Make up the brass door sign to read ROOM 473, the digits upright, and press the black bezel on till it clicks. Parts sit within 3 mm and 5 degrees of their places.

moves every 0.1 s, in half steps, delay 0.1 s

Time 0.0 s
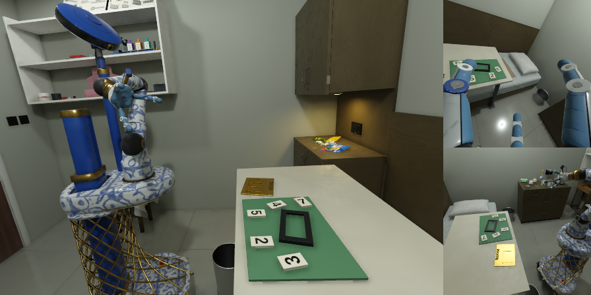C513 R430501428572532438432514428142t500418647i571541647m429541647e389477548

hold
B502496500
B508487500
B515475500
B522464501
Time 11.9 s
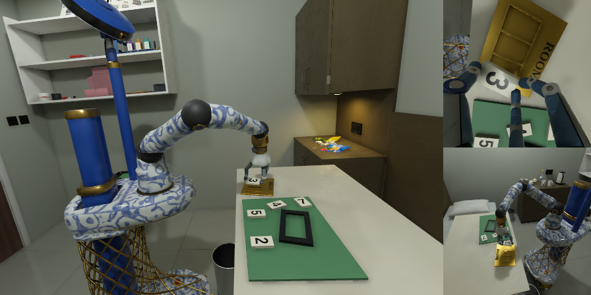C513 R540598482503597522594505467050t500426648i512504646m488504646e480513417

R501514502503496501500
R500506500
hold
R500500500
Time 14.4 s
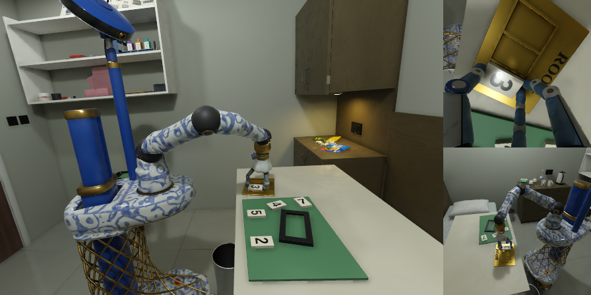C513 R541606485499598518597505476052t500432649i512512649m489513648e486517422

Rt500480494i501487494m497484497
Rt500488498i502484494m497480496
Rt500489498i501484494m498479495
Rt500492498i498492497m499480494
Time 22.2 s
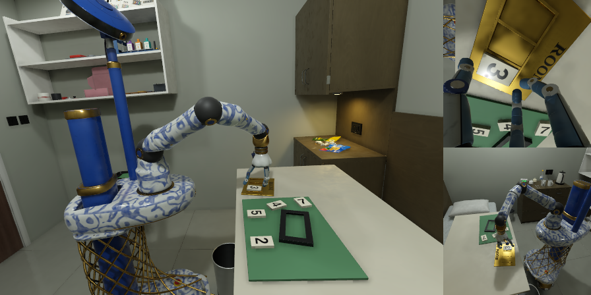C513 R543603484502600499597498474060t500414645i511507647m488507647e488510431

R500508500
R500516500
R500514500
R500508500
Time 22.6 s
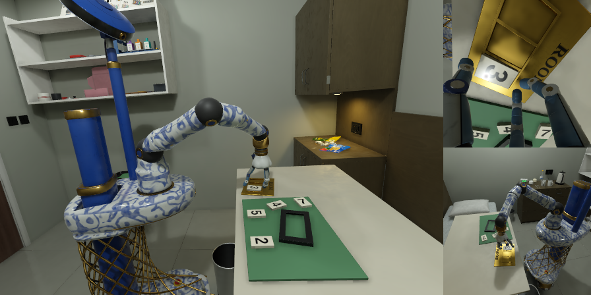C513 R543605484502600499597498474060t500414645i511507647m488507647e488511431

R502504499
R504502499
R506500498
hold
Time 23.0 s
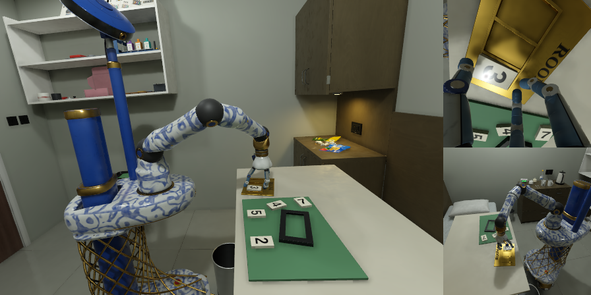C513 R543606483502600499597498475060t500414645i511507647m488507647e489512431

R504498499
R506498498
R506500498
R506500498
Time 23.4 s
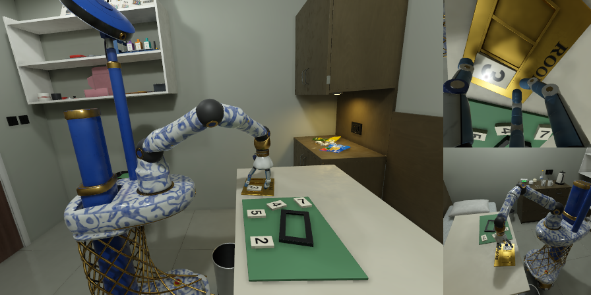C513 R544606483502600499597498474060t500413645i511507647m488507647e489512431

hold
hold
hold
R497484503501500502500e499500498
R495470508501500504500e497496499
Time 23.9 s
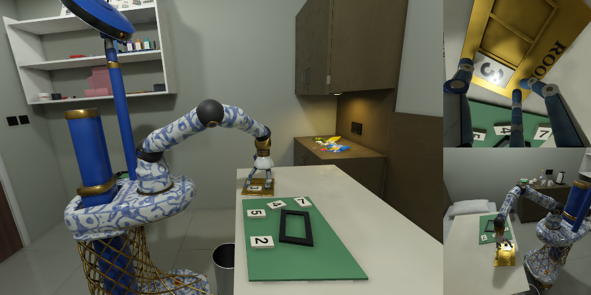C513 R545606483502600499597498474060t500413645i511507647m488507647e489512431

R493476509501500504500
R492492507
R494502507
hold
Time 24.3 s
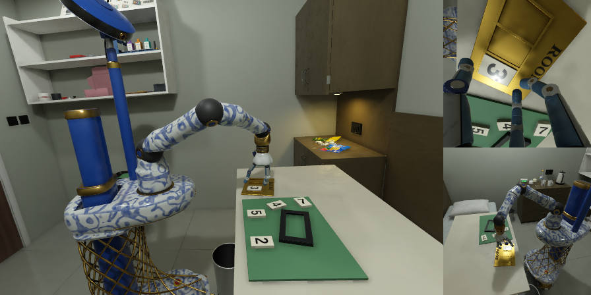C513 R543602484500600500597500474060t500414645i511507647m488507647e488511431

hold
hold
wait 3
R499476498
R502452493499498498500
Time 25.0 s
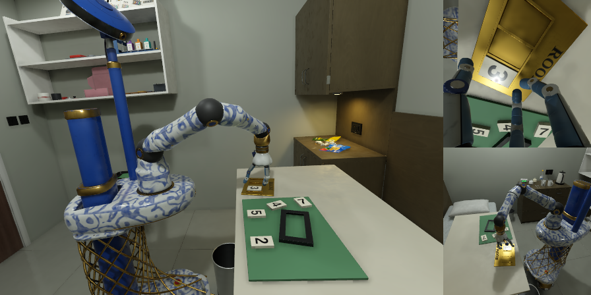C513 R543602485500600500597500474060t500414645i511507647m488507647e489511431

R507438472501492478500
R516438450502486459500e428440448
R522452426499476445500e413442438
R526476416491468448500e418458445
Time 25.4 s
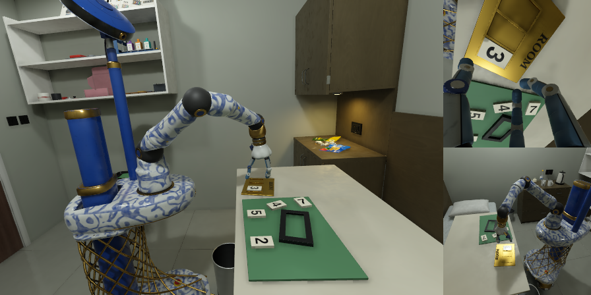C513 R547588475526597501596475484060t500414645i511507647m488506647e475499423

R531496405485462471500e449490453
R538510401481460501500e489528459
R542524406482460528500e529562470
R539534420487464545500e558582489
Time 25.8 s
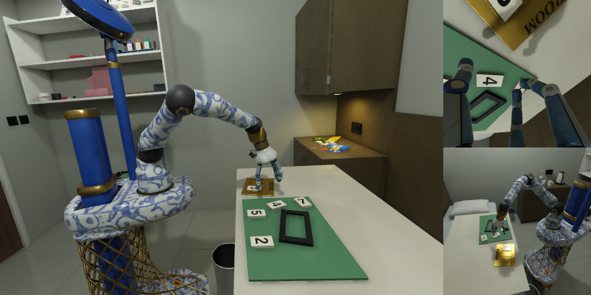C513 R554589455530595499594471515060t500414645i511507647m488506647e471503414

R527542445495472549500e570582511
R518546468500478540500e563572520
R508538486501488525500e543550518
R502528495499494513500
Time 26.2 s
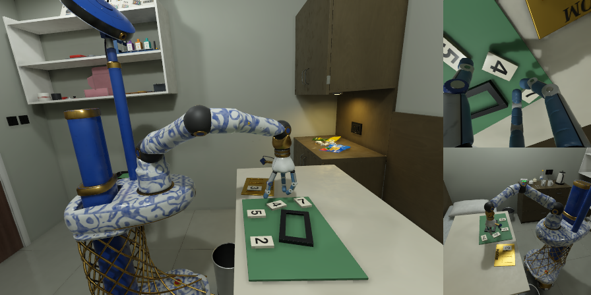C513 R558598446503600501595497531060t500414645i511507647m488506647e481516415

R500516500
R500508500
hold
hold
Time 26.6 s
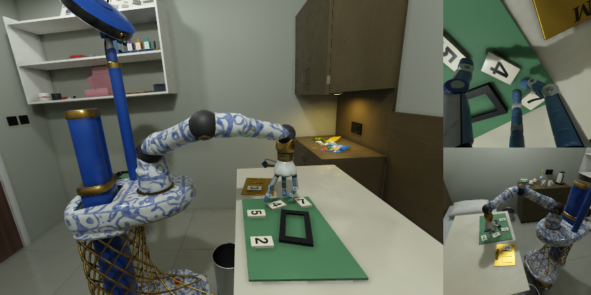C513 R558601446500600500595500533060t500414645i511507647m488506647e484520417

hold
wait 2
R498510505
R496522508502502499500
R498528507
